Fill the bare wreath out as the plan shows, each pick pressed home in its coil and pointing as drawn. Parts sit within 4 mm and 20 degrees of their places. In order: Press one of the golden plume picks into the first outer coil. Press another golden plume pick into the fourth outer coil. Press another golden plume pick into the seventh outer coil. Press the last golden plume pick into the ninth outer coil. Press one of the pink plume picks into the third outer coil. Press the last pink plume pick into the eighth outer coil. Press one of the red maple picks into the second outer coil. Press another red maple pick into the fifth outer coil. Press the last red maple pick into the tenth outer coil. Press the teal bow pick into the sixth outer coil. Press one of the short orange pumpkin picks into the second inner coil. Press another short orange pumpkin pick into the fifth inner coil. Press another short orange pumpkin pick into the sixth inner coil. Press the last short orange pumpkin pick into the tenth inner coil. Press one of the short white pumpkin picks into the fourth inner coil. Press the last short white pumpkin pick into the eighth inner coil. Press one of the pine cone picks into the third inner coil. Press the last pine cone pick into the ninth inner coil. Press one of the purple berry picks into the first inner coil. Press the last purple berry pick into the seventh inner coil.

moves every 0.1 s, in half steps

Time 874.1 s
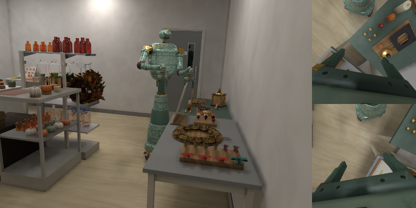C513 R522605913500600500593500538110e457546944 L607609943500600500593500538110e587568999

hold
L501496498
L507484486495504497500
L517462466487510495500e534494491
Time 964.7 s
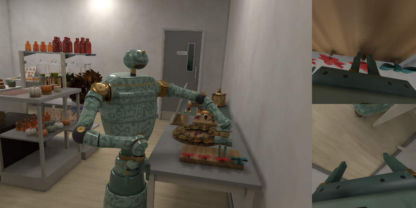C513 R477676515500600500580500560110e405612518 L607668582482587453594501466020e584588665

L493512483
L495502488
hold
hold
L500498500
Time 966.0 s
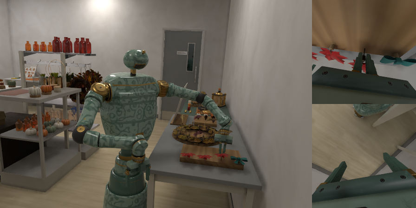C513 R477676515500600500580500560110e405612518 L606660580483587453594500466011e585586665

L503382520
L508392554500494500500
L513412588500490500497
L519442616501488503497
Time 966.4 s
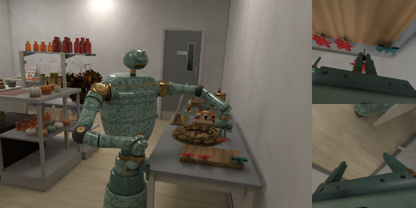C513 R476676515500600500580500560110e405612518 L608639593487586452596499471010e583576679

L521468630501488503497
L522488635500486500497
L522496635500486500500
L521500637500486500497
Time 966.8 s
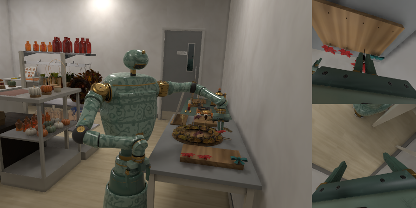C513 R476676515500600500580500560110e405612518 L613637620491586450598499481008e574572699

L521500637502486501500
L524500636502486501500e447492563
L523500634500486500500e447492554
L523504634500486500497e452492545
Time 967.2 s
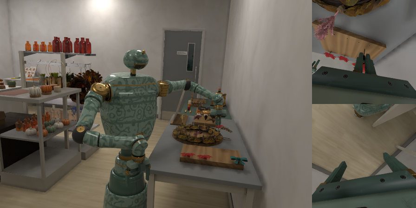C513 R476676515500600500580500560110e405612518 L618637649496586450600499491007e562569713

L521512634502486501500e459494535
L520534618500486500500e472508524
L516560603500488500500
L512570565
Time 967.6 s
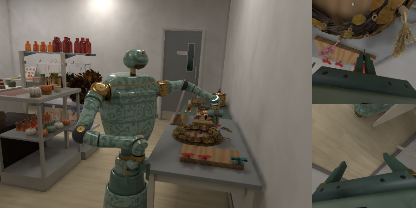C513 R476676515500600500580500560110e405611518 L621646672501586449600500500006e556570718

L504566531
L503540508503498499500
hold
hold
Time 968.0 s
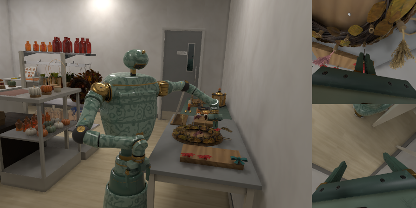C513 R476676515500600500580500560110e405612518 L622653674501586450600499501006e559572716

L498498499500500500500
L498500499
L498504499
L496508498
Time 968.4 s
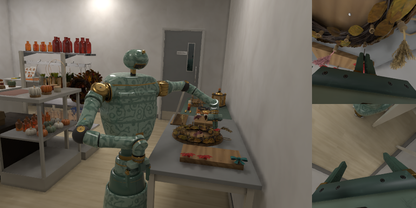C513 R476676515500600500580500560110e405612518 L622654674501586450600500501006e558572716

L495508497
L496510498
L497510501
L500512500
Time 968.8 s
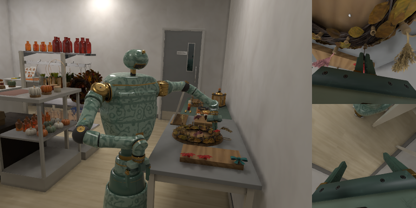C513 R476676515500600500580500560110e405612518 L621656674501586450600500501006e559573716

L500510500
L500510500
L497510501
L498512499
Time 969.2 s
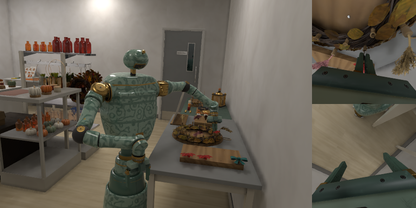C513 R476676515500600500580500560110e405612518 L621658674501586450600499501006e560573715

L498514499
L500512500
L500510500
L500510500
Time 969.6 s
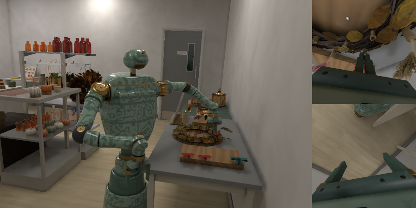C513 R476676515500600500580500560110e405612518 L621661674501586450600500501006e561574714

L500510500
L500512500
L500512500
L498514499
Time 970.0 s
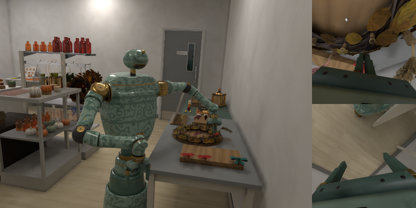C513 R476676515500600500580500560110e405612518 L621663674501586449600499501006e562575713

L498514499
L498518499
L502502501500500500500
L500500500502500501500
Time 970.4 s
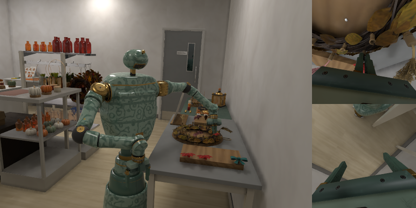C513 R476676515500600500580500560110e405612518 L621663674502586448600499502006e562575713

hold
hold
hold
hold
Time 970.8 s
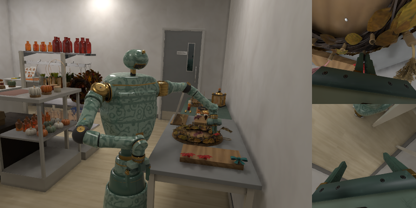C513 R476676515500600500580500560110e405612518 L621663674501586449600499502006e562575713

L498496499502502501500
L498492499
hold
hold
